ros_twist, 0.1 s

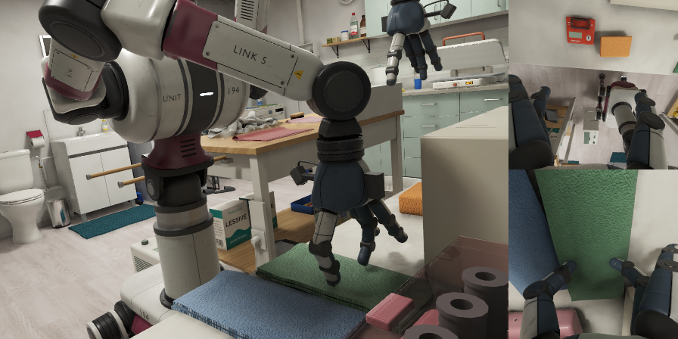R 639 -110 853, 0 0 -100, 3 100 0, 50, tips 0 -35 145, 23 100 131, 0 33 146, -23 100 131. L 527 316 1090, 0 0 -100, 0 -100 0, 126, tips 0 76 145, 23 -102 130, 0 -74 147, -23 -102 130. Camera 936 -527 1103, -73 65 -20, 68 72 -12

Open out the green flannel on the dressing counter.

right_twist: {linear: {x: 0.000, y: 0.000, z: -0.011}, angular: {x: 0.00, y: 0.00, z: 0.00}}
right_gripper: {position: 0.050}
right_thumb: {thumb_x: 0.000, thumb_y: 0.000, thumb_z: 0.000}
right_index: {index_x: 0.000, index_y: 0.000, index_z: 0.000}
right_middle: {middle_x: 0.000, middle_y: 0.000, middle_z: 0.000}
right_ring: {ring_x: 0.000, ring_y: 0.000, ring_z: 0.000}
left_twist: {linear: {x: 0.000, y: 0.000, z: 0.000}, angular: {x: 0.00, y: 0.00, z: 0.00}}
left_gripper: {position: 0.126}
left_thumb: {thumb_x: 0.000, thumb_y: 0.000, thumb_z: 0.000}
left_index: {index_x: 0.000, index_y: 0.000, index_z: 0.000}
left_middle: {middle_x: 0.000, middle_y: 0.000, middle_z: 0.000}
left_ring: {ring_x: 0.000, ring_y: 0.000, ring_z: 0.000}
